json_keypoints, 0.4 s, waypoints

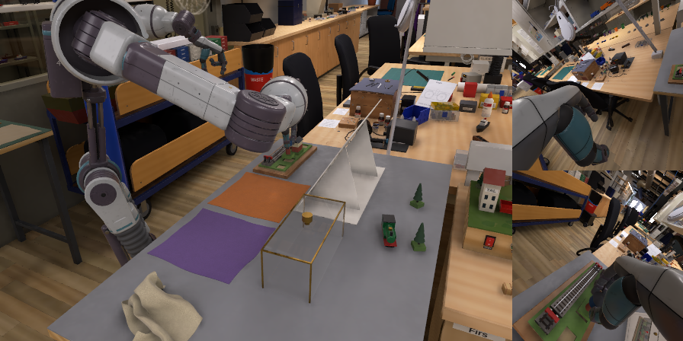R 601 -147 952, 0 -1 -100, 66 75 -1, 23, tips 21 35 153, 34 80 155, 9 78 154. L 522 403 1128, 0 0 -100, -100 0 0, 35, tips 21 -20 153, 21 -96 155, 9 -54 93. Base. Camera -97 -1350 1506, 38 82 -44, 90 -44 -3
{"right": {"points": [601.2, -145.8, 1072.0, 586.8, -163.1, 952.1, 615.4, -130.4, 951.8], "thumb": [21.4, 35.3, 153.3], "index": [33.9, 80.1, 154.8], "middle": [8.8, 78.1, 154.0]}, "left": {"points": [522.3, 402.8, 1247.8, 494.6, 403.2, 1127.8, 549.7, 403.3, 1127.8], "thumb": [21.3, -19.8, 152.8], "index": [21.5, -96.2, 154.6], "middle": [8.8, -54.4, 92.7]}, "base": [0.0, 0.0, 0.000]}

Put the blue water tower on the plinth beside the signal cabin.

{"right": {"points": [601.2, -146.3, 1069.4, 591.8, -157.9, 949.5, 610.6, -136.5, 949.3], "thumb": [22.4, 41.3, 152.0], "index": [33.1, 75.3, 153.6], "middle": [8.7, 77.1, 153.3]}, "left": {"points": [522.2, 402.7, 1247.8, 494.5, 403.1, 1127.8, 549.6, 403.1, 1127.8], "thumb": [21.2, -19.8, 152.8], "index": [21.8, -96.2, 154.6], "middle": [8.8, -54.6, 91.9]}, "base": [-0.1, -0.2, 0.000]}
